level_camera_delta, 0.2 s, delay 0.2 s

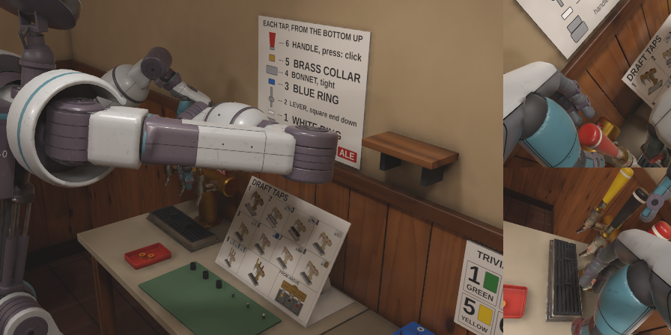R -195 667 1592, 0 100 1, -21 -1 98, 46, tips 21 25 153, 34 91 154, 9 92 154. L -171 559 1725, 0 100 0, -98 0 -18, 52, tips 21 -22 153, 34 -94 155, 9 -94 155. Camera 947, 0 37 93, 100 0 0

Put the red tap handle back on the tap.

R500500500500500500501t500500500i500500500m500500500 L474468501500500500501t500500500i500500500m500500500
